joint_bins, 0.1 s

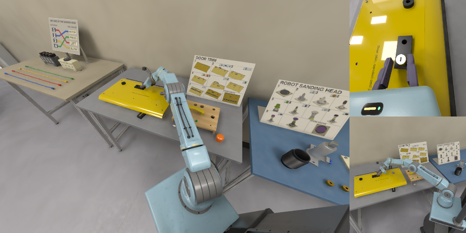R joints 15 67 3 39 40 68 71, 855 -52 86, 55 64 -53, 76 -65 0, 33. Torso joints 428. Head -30 47. Camera 9 145 595, 59 -34 -73, -50 -87 0

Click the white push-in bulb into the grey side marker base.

128 125 125 127 116 144 123 66 128 128 128
